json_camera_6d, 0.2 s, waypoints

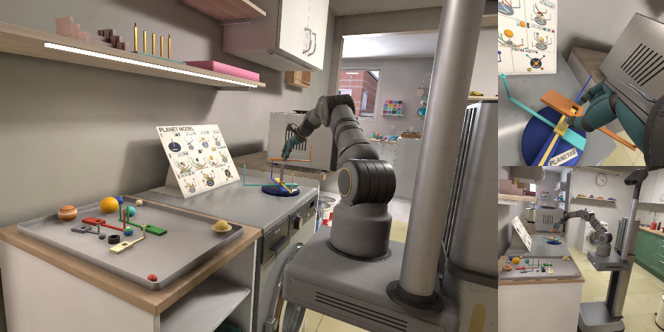R 151 -35 1300, -38 92 12, -16 -19 97, 14, tips 13 21 104, 13 57 105, 5 38 53. Base. Camera 348, 5 -98 -18
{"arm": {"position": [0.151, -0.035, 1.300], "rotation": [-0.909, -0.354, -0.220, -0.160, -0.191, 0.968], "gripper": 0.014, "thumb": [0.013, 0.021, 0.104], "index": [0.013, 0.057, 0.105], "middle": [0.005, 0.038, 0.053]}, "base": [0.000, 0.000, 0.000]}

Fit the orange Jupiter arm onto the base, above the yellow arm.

{"arm": {"position": [0.151, -0.027, 1.301], "rotation": [-0.908, -0.353, -0.226, -0.168, -0.188, 0.968], "gripper": 0.000, "thumb": [0.014, 0.028, 0.102], "index": [0.014, 0.049, 0.103], "middle": [0.005, 0.037, 0.053]}, "base": [0.000, -0.001, 0.000]}
